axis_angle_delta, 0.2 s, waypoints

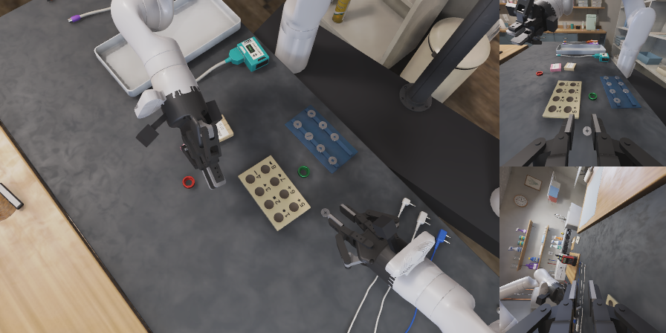R 520 -217 160, 43 86 -29, 13 -37 -92, 15. L 417 15 87, -23 -85 -47, -97 25 1, 24. Camera 695 -47 819, -32 -18 -93, -61 79 6

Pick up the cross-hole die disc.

right position: 1.8 4.1 -0.7; rotation: 0.91 0.28 0.32 7.9
left position: -0.8 -1.2 -2.2; rotation: -0.53 -0.03 -0.85 3.0
